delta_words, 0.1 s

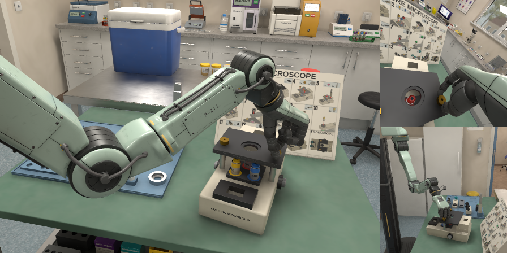R 233 393 657, 1 100 1, 90 -2 44, 0, tips 4 42 148, 32 70 150, 9 53 84, -14 50 75. Camera 561, 1 45 89, 100 -3 0

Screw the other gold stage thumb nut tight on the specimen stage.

R near 1 tipaway 0t517507498i493493496m500500500r500500501
